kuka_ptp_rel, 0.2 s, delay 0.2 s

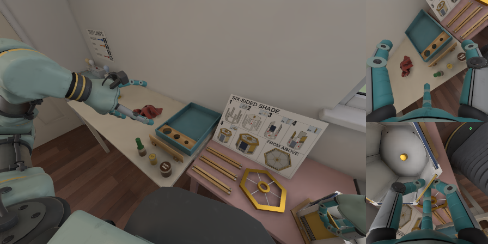R joints 93 83 -99 133 -125 102 97, 316 -380 126, -1 1 -100, -19 98 1, 3, tips 0 -13 146, 6 4 146, -7 5 145. L joints 62 71 -12 144 -124 115 -97, 381 278 374, 66 -31 -68, -54 -83 -15, 142, tips 0 82 147, 71 -41 147, -71 -41 147. Torso joints 306. Base. Camera 103 26 608, 71 23 -66, 31 -95 0

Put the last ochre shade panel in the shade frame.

R: GRIP(25.8)
R: SET_thumb({thumb_x 0.0, thumb_y -10.3, thumb_z 0.8})
R: SET_index({index_x 10.2, index_y 5.7, index_z 0.6})
R: SET_middle({middle_x -8.1, middle_y 4.6, middle_z 1.6})
